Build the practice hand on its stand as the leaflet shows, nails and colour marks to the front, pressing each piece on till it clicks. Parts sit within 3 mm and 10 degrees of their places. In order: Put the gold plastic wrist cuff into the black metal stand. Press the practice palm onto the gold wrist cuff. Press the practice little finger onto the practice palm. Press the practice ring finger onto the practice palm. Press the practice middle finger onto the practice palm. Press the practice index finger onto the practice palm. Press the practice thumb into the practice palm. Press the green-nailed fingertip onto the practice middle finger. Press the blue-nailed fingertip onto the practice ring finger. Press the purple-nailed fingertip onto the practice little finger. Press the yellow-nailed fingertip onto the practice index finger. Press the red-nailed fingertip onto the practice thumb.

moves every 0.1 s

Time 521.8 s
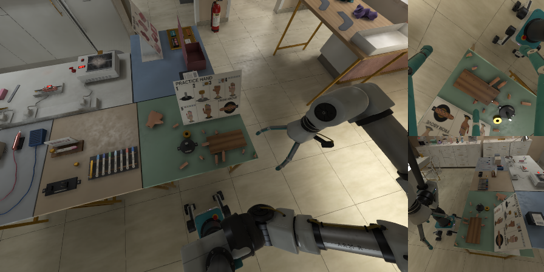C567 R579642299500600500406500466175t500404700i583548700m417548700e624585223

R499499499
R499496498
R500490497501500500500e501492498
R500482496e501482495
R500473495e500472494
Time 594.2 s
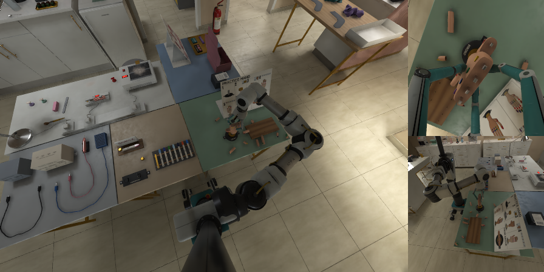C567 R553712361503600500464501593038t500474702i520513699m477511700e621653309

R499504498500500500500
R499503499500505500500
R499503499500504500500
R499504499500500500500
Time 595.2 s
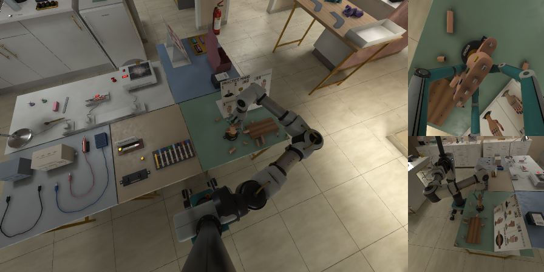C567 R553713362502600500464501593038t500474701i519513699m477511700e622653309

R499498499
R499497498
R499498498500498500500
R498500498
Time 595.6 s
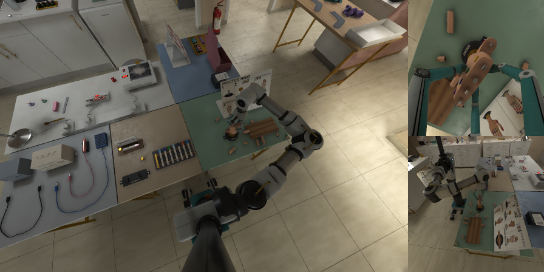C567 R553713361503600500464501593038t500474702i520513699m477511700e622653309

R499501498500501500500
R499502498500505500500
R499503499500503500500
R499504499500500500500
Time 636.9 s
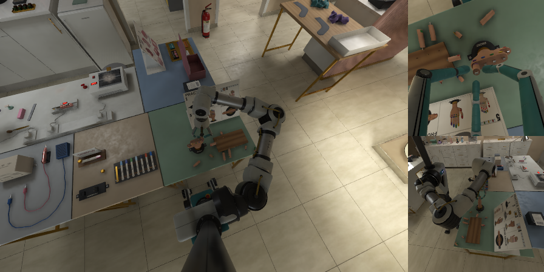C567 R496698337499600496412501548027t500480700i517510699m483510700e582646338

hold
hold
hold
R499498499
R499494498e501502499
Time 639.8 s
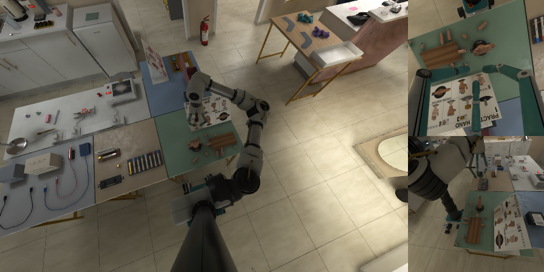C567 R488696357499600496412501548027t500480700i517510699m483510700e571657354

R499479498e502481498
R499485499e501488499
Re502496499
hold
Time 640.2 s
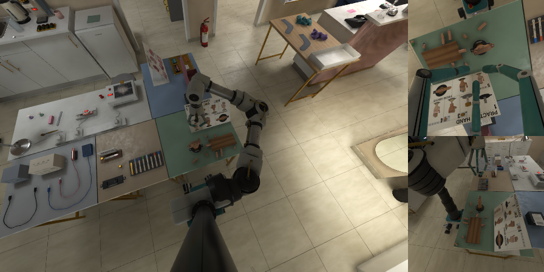C567 R488698357499600496413501548027t500480700i517510699m483510700e571658354

hold
hold
R499498496
R497503491500505500500t500494500i505503500m495503500e503498499
R494511484500511499500t500489500i509505500m491505500e506493498
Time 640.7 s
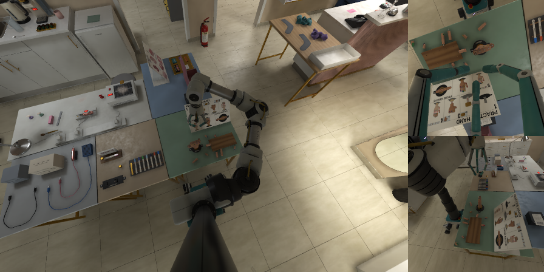C567 R488698357499600496413501549031t500478700i519511699m481511700e571658354

R490527474500520499500e507490498
R487542466500528499500e506497498
R487557462500534499500e503513498
R487564463500537499500
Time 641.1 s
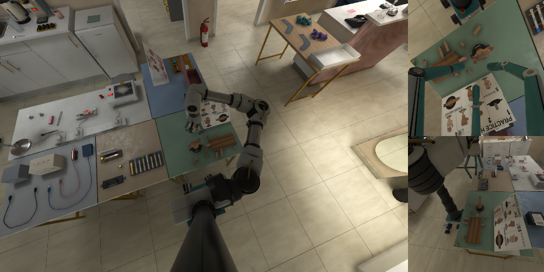C567 R485710348499600497429502570048t500469700i526515699m474515700e571657354

R488568465500538499500
R488570466500538499500
R488571467501538499500
R489571468501539499500
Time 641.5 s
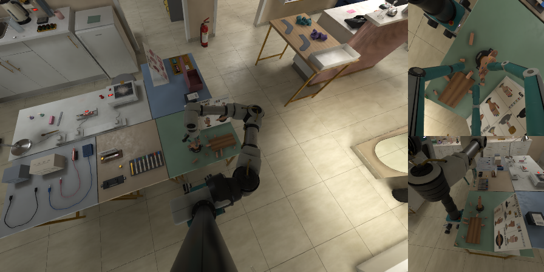C567 R481733338500600497464502593048t500469700i526515699m474515700e568669354

R489572470501539499500
R490572471501539499500
R490573473501538500500
R491574473501538500500e492545488
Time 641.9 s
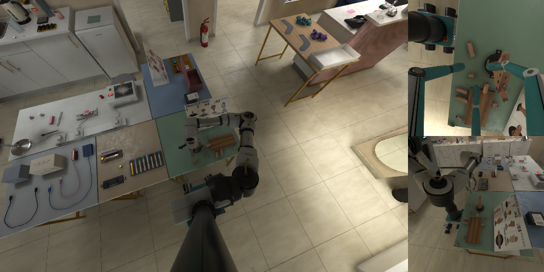C567 R478757329500600498507502600048t500469700i526515699m474515700e563683352

R492574475501539500500
R492574476501539500500
R493573479501538500500
R493571481501536500500
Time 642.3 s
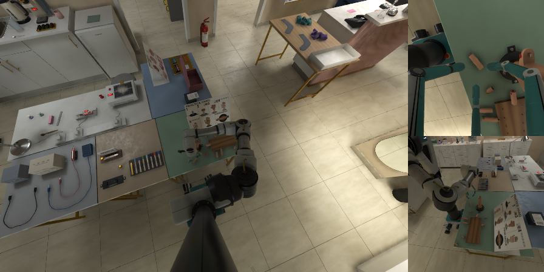C567 R475780322500600499548501588048t500469700i526515699m474515700e560697347

R495560485501530500500
R496546489501523500500
R498527494501514500500
hold
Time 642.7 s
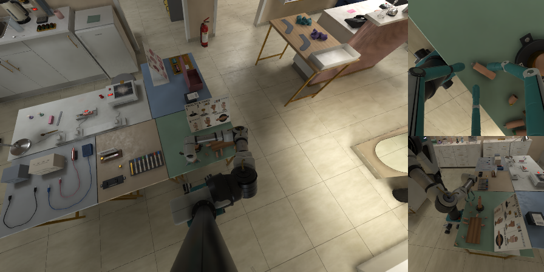C567 R474797318500600499571500571048t500469700i526515699m474515700e558708341

hold
hold
hold
R500505499
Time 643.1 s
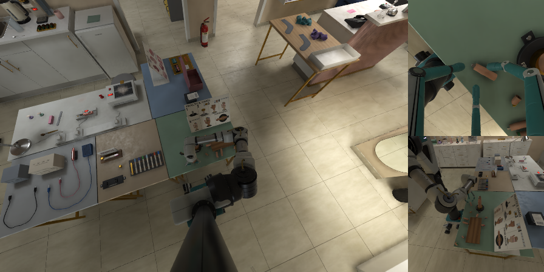C567 R474798318500600499572500569048t500469700i526515699m474515700e559708341

R501511500501501500500
R501519501
R500522501
R500519500
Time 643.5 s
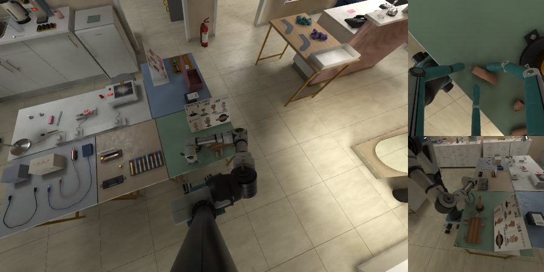C567 R475804319500600500573500568048t500469700i526515699m474515700e558710339

R500513499
R500507499
hold
hold
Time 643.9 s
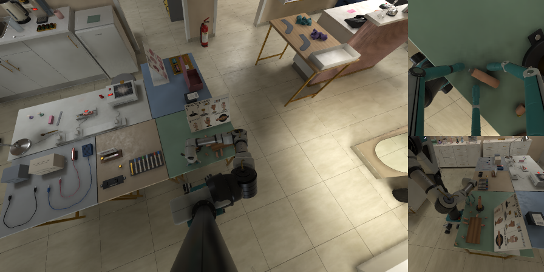C567 R475807319500600500573500568048t500469700i526515699m474515700e558711338

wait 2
Ri494496501m507496501
hold
Ri493496501m508496500
Ri492495500m509495499
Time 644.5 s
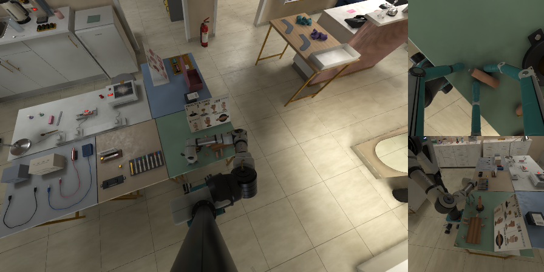C567 R475807319500600500573500568038t500469700i520511700m481511700e558711338

Ri491495499m508495499
hold
Ri496498499
Ri494498499m505498499
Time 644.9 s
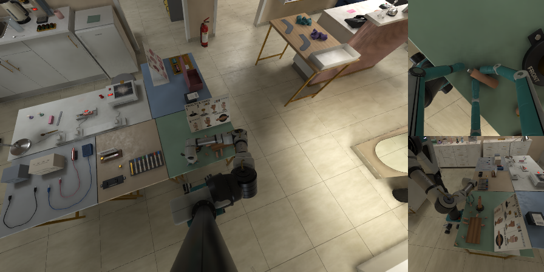C567 R475807319500600500573500568029t500469700i514507700m486507700e558711338

Ri492498498m507498498
Ri490498498m509498498
Ri489498497m511499497
Ri488498496m513499497
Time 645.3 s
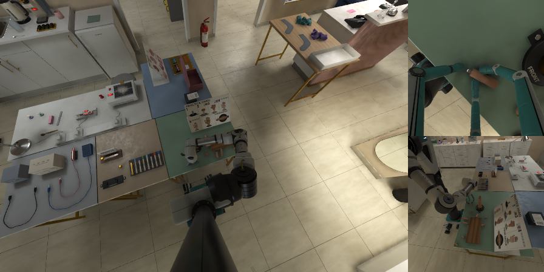C567 R475807319500600500573500568027t500469700i513506700m487506700e558711338

Ri488499496m515499496
hold
R499496499
R499492499500500501500
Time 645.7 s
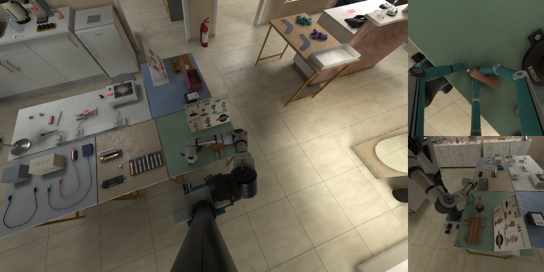C567 R475807319500600500573500568027t500469700i513507700m488507700e558711338

R500486499499503506500
R502480499496507514500
R504477500493513524500
R505476500489518533500
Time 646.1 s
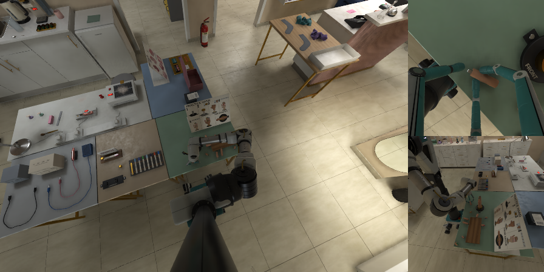C567 R475802319488599497576511564027t500469700i513507700m488507700e569709337

R504477501486520539500
R501478501483521542500
R497482503482520541500
R494489505483517536500e551504452
